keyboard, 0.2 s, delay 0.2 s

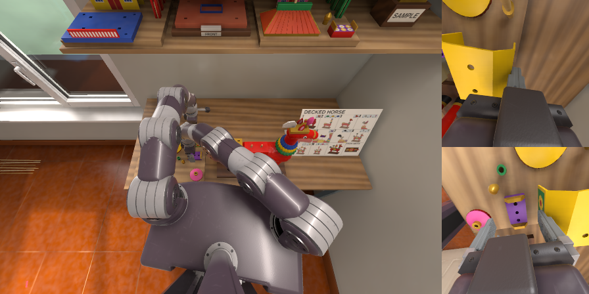R -156 863 408, 0 100 0, -1 0 100, 92. L -158 859 589, 0 100 2, 0 -2 100, 0. Base. Camera 958, 0 89 46, 100 0 0

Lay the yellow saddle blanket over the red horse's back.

R> d2 r21 s11 z2 L> d2 r20 s11
